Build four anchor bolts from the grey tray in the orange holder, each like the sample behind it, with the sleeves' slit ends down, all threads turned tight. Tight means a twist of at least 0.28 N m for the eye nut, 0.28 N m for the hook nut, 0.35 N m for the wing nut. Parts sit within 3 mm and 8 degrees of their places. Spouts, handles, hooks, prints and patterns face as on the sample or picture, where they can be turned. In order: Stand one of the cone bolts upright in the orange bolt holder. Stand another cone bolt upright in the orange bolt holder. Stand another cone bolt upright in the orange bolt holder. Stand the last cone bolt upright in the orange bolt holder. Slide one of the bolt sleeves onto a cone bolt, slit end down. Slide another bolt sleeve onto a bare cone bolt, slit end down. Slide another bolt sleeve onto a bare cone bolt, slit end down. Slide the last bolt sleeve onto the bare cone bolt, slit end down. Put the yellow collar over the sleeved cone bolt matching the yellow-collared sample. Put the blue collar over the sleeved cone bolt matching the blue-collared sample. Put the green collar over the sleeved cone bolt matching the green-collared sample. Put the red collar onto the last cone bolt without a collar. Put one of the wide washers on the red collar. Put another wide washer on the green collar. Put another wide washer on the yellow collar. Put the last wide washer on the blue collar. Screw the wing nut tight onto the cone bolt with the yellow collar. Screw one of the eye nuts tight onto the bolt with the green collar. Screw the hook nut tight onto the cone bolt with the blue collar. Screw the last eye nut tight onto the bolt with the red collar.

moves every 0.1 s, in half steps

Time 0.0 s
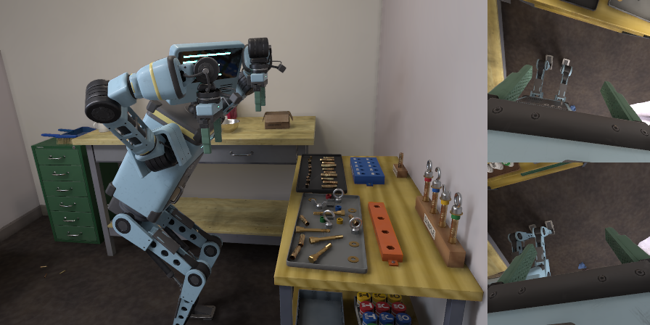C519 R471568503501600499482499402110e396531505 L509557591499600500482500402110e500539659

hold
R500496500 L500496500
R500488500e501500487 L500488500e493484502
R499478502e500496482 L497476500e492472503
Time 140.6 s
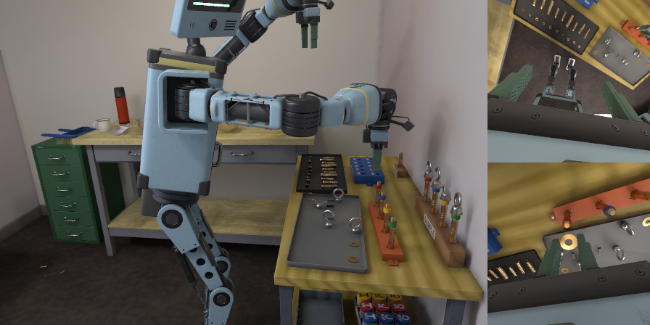C519 R598596519500600500474500403026e532543480 L556505596500600500510500401110e507483646

R513512498
R504524498
hold
hold
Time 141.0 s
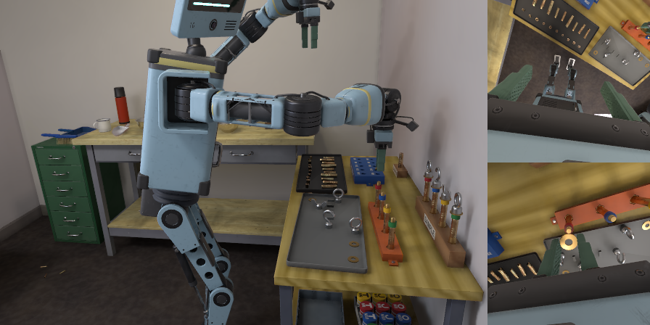C519 R600598518500600500474500403026e532544481 L556505596500600500510500401110e507483646

hold
R499518502e500500497
R500536500e498508499
R498548499
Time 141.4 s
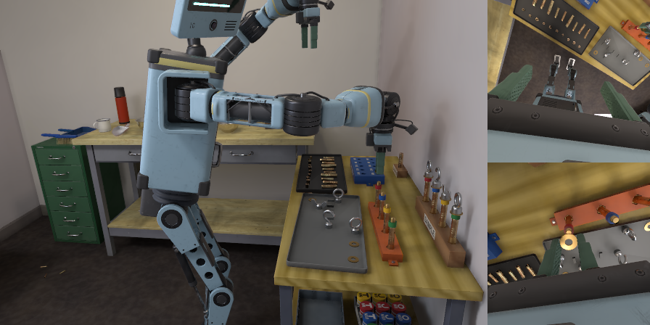C519 R600602518500600499474500403026e532545481 L556505596500600500510500401110e507483646

R500546500
R499540502
R500524500
R500512500
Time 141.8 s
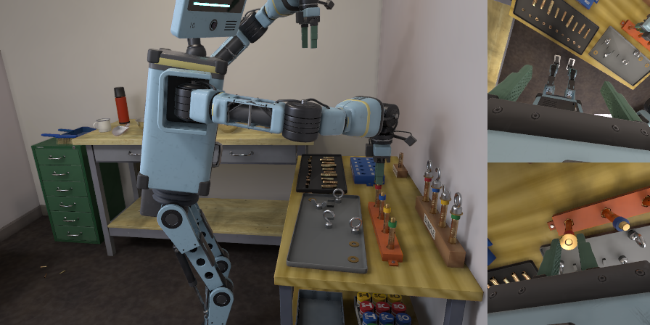C519 R600610519500600500475500403026e532548482 L556505596500600500510500401110e507483646

hold
R500500500
hold
hold
R500506500
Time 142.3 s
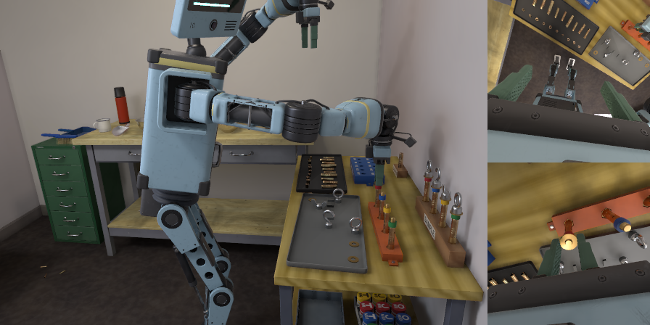C519 R600611518500600500474500403026e532549482 L556505596500600500510500401110e507483646

R500510500
R500510500
hold
hold
hold
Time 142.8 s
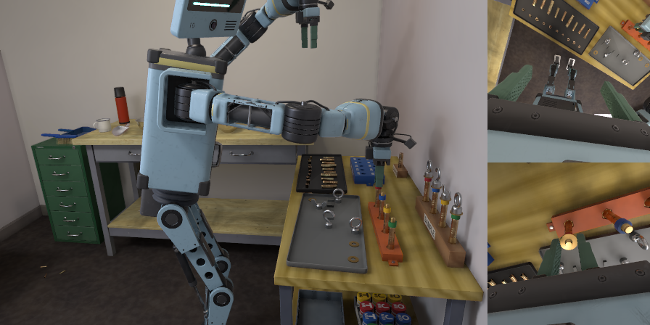C519 R600612518500600500474500403026e532549482 L556505596500600500510500401110e507483646

R500504500500500500513
hold
hold
R500498500
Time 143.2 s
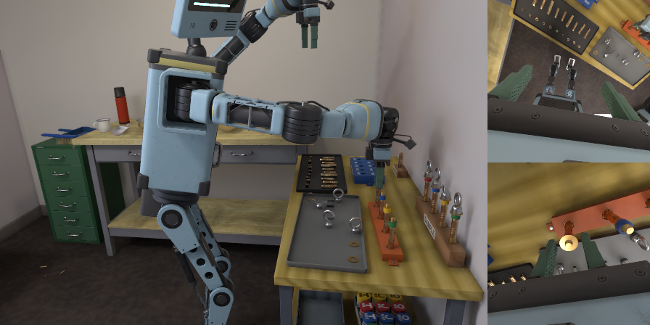C519 R600612518500600500474500403039e532550482 L556505596500600500510500401110e507483646

R500488500
R500474500
R492462488
R477458466
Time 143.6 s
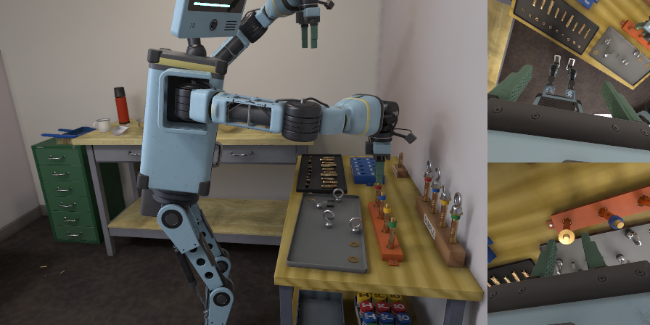C519 R599606517501600500474500403039e532548480 L556505596500600500510500401110e507483646

R461472444
R450502427
R445526420e447502424
R445532420
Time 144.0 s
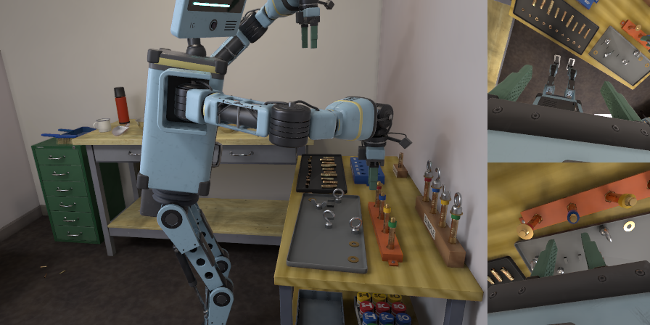C519 R588607501501600500474500403039e522547465 L556505596500600500510500401110e507483646

R447528421
R444530419
R444530419
R445530417
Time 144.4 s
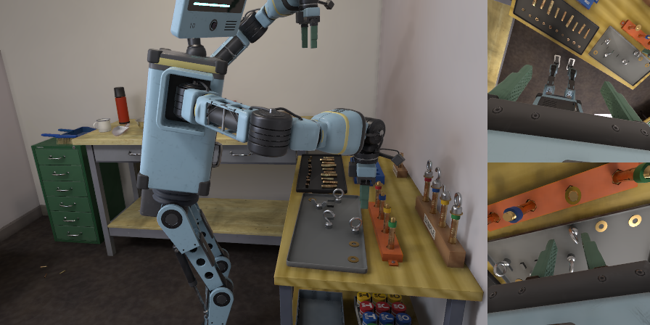C519 R576613484501600500474500403039e509547452 L556505596500600500510500401110e507483646

R447534421
R451540428
R463544446
R481542473
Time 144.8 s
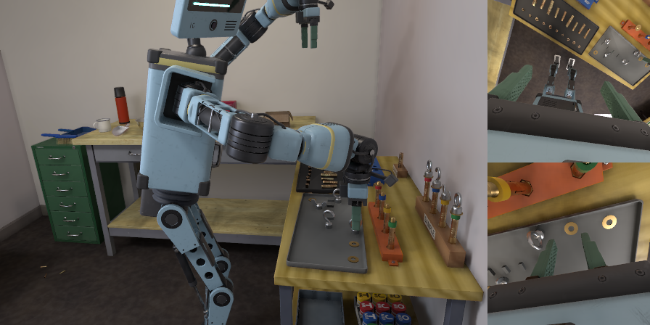C519 R567622470501600500474500403039e498548444 L556505596500600500510500401110e507483646

R494532492
hold
hold
R500500500
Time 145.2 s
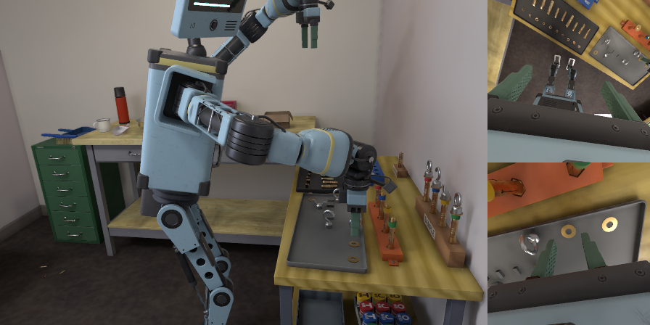C519 R567625470500600499475500403039e497549444 L556505596500600500510500401110e507483646

hold
R500508500
R502518501
R502532501e506504505
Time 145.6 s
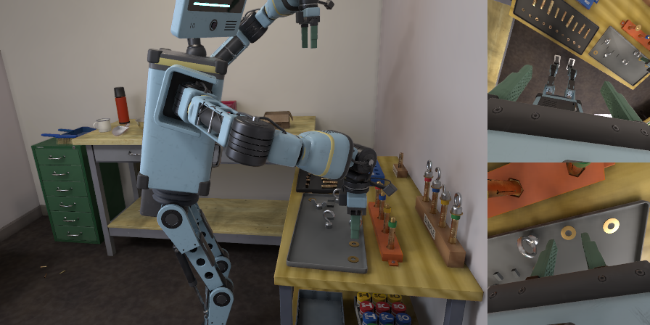C519 R567628470500600500475500403039e498550444 L556505596500600500510500401110e507483646

R500542500500498500500
R500540500
R497534500
R500520500
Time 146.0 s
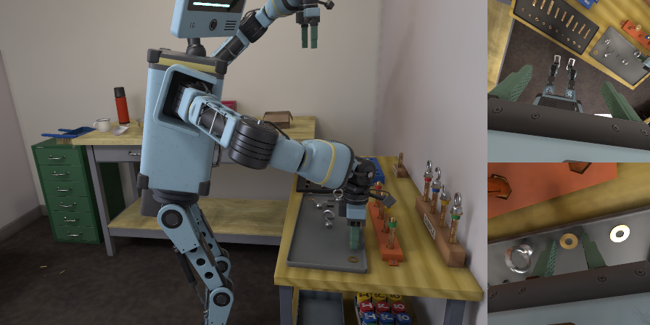C519 R567635470500600499475500403039e499552446 L556505596500600500510500401110e507483646

hold
hold
hold
R500504500500500500496
hold
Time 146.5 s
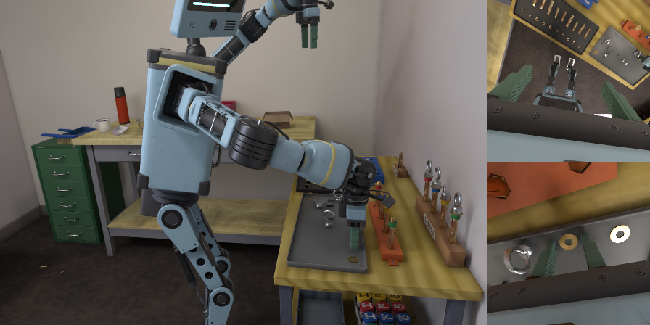C519 R567635470500600499475500403036e499552446 L556505596500600500510500401110e507483646

R500504500500500500496
hold
R500504500500500500496
hold
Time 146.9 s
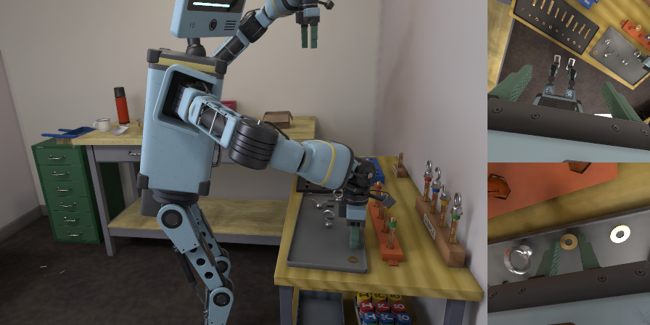C519 R567635470500600499475500403029e500552446 L556505596500600500510500401110e507483646

R500504500500500500496
hold
R500504500500500500496
hold
R500504500500500500496
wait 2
R501488498
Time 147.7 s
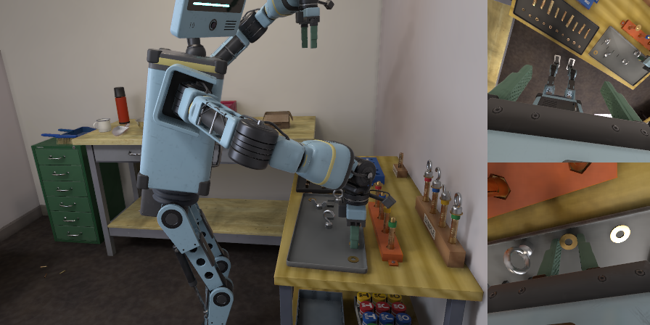C519 R567635470500600499475499403027e499552446 L556505596500600500510500401110e507483646

R505466497
R519438487
R533422478
R544414472
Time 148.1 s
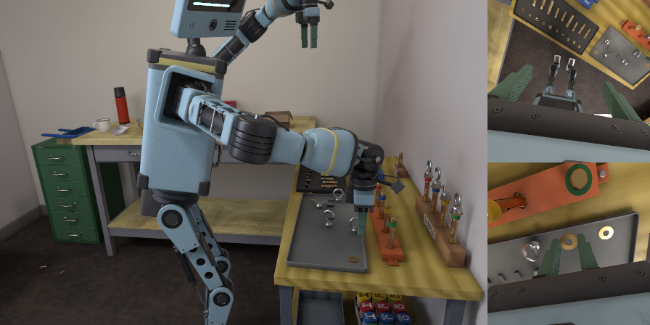C519 R572622466501600500475500403027e499549445 L556505596500600500510500401110e507483646

R546412472
R546414472e526472512
R546414469
R546416469
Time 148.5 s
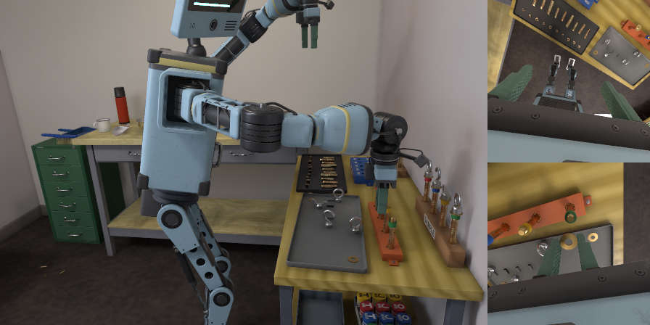C519 R582603460500600500475500403027e505544448 L556505596500600500510500401110e507483646

R544424472
R529466483
R514510491
R504522495
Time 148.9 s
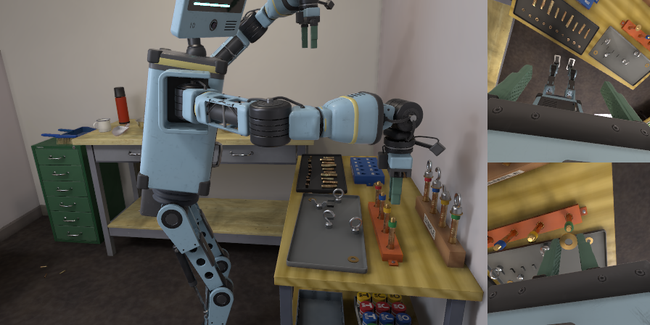C519 R587598457500600500475500403027e510542451 L556505596500600500510500401110e507483646

hold
hold
hold
R499518502
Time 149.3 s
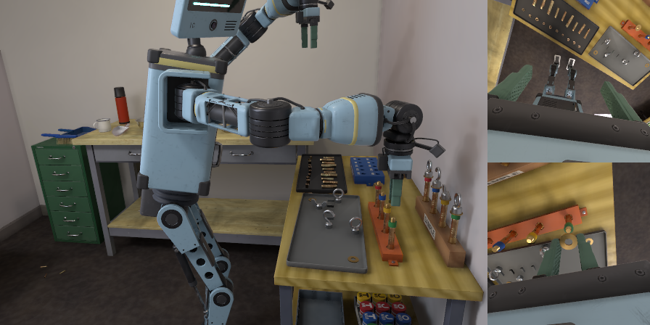C519 R587598457500600500475500403027e510542451 L556505596500600500510500401110e507483646

R499536502
R500548500
R500548500
R502538501
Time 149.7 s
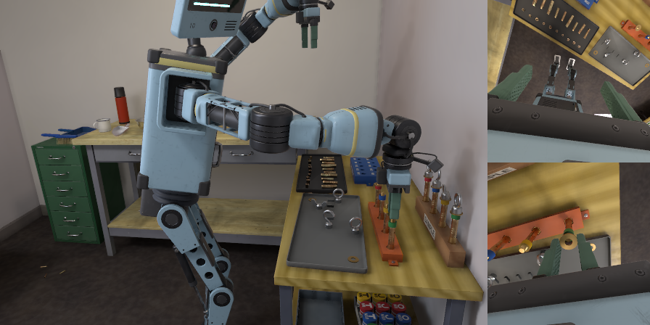C519 R587608457500600500475500403027e510545452 L556505596500600500510500401110e507483646

R502526501
R500512500
hold
hold
hold
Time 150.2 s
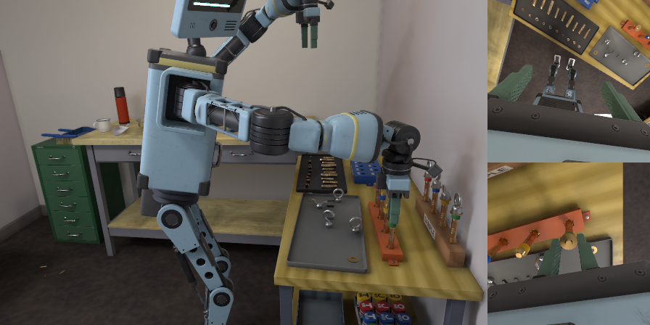C519 R587611457500600500475500403027e510547452 L556505596500600500510500401110e507483646

R500506500
R500510500
R500508500
R500504500
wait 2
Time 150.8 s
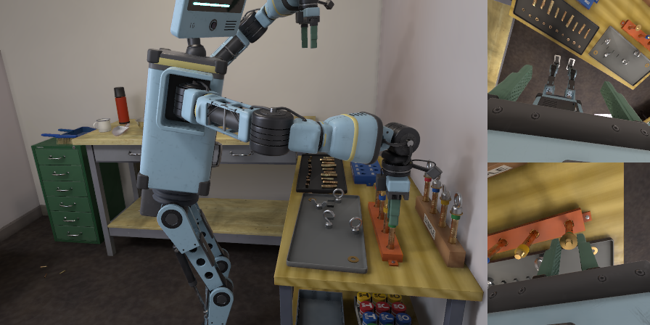C519 R587612457500600500475500403027e510547453 L556505596500600500510500401110e507483646

R500504500500500500513
hold
hold
hold
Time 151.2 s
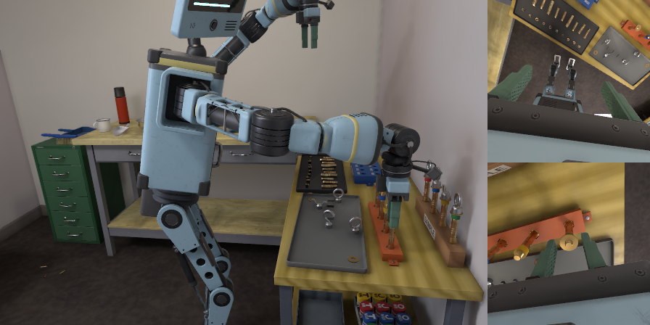C519 R587612457500600500475500403040e510547452 L556505596500600500510500401110e507483646

R500490500
R500474500
R487468497
R463480491e464482471
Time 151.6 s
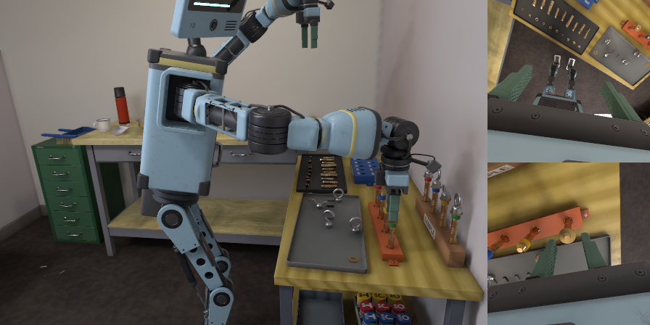C519 R585607456500600499475500403040e509546451 L556505596500600500510500401110e507483646

R441508488
R430542486
R425566485
R425570485
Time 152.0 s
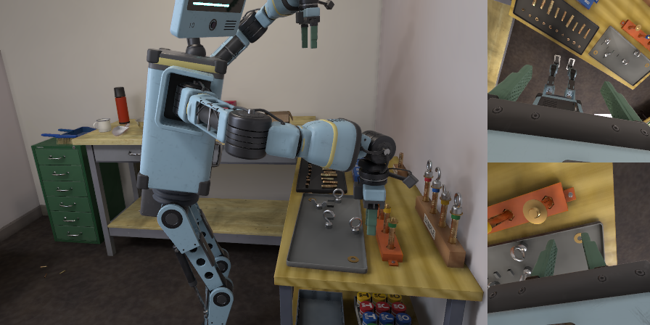C519 R570617453501600499475499403040e497545443 L556505596500600500510500401110e507483646

R435558489
R451544492
R473526495
R489512498
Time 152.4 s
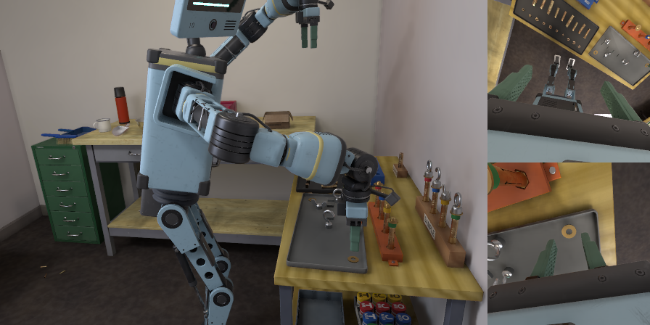C519 R561625451501600499475499403040e489546439 L556505596500600500510500401110e507483646

hold
hold
hold
R500512500
R500526500
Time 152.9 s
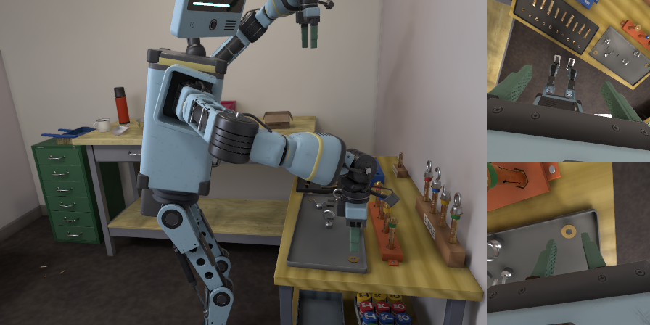C519 R561626451501600499475500403040e489546439 L556505596500600500510500401110e507483646

R500538500
R501544498
R498538499
R500526500
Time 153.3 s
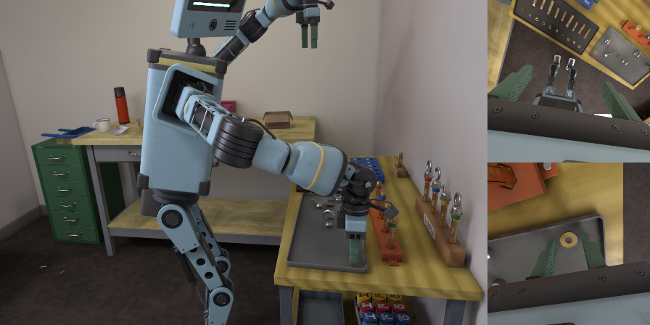C519 R561634451500600499475500403040e491549441 L556505596500600500510500401110e507483646

R500512500
hold
hold
hold
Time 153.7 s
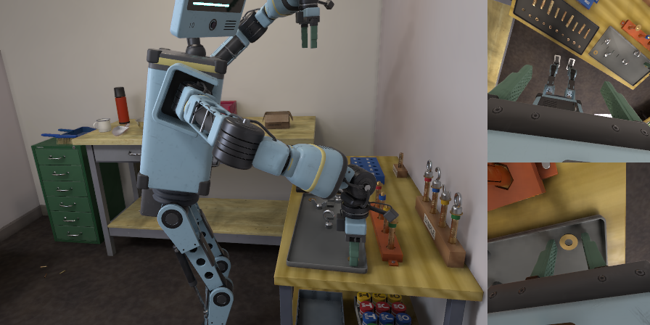C519 R561635451501600499475499403040e491550441 L556505596500600500510500401110e507483646

R500504500500500500496
hold
R500504500500500500496
R500504500502500501496
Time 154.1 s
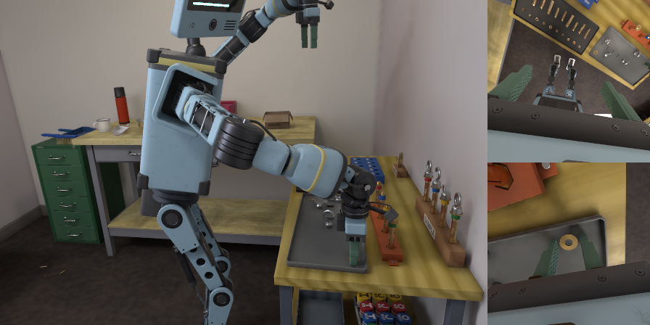C519 R561635451500600499475500403032e491550441 L556505596500600500510500401110e507483646

R500504500500500500496
R499504502500500500496
R499504502500500500496
R500504500500500500496
hold
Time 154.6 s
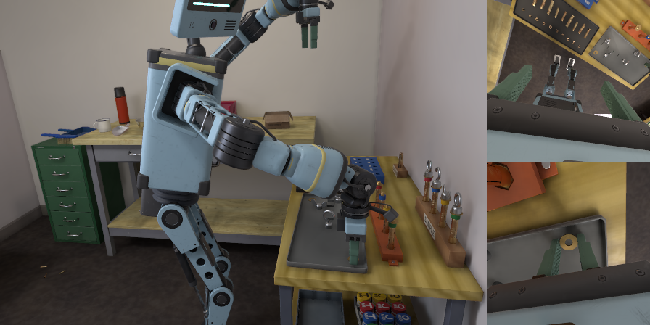C519 R561635451501600499475499403027e491550441 L556505596500600500510500401110e507483646

R500504500500500500496
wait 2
R500486500
R505468504
R524446518
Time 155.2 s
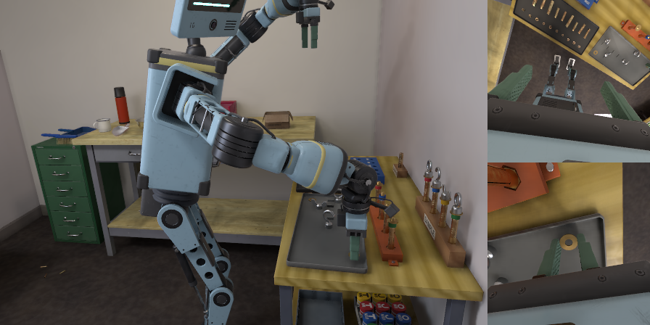C519 R562631452500600499475499403027e491549440 L556505596500600500510500401110e507483646

R541434536e528488511
R553428546e542486519
R557430547
R557430547
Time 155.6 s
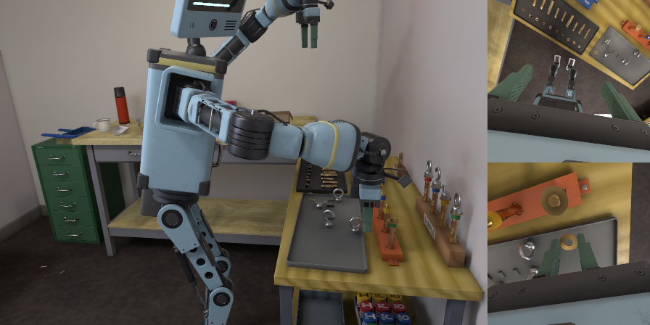C519 R573616462500600499475500403027e498546444 L556505596500600500510500401110e507483646

R555432546
R557430547
R557432547
R557432547
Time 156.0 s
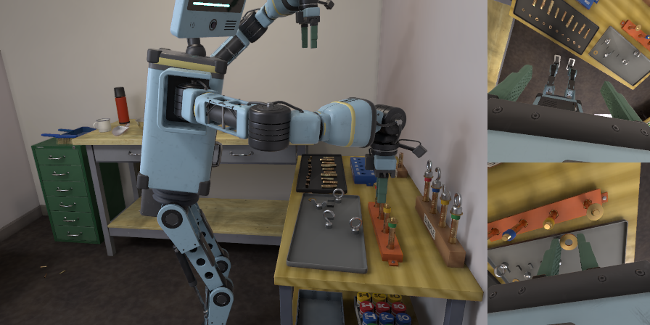C519 R585601472500600500475500403027e509544451 L556505596500600500510500401110e507483646

R552440543
R534478528
R514516512
R502524501
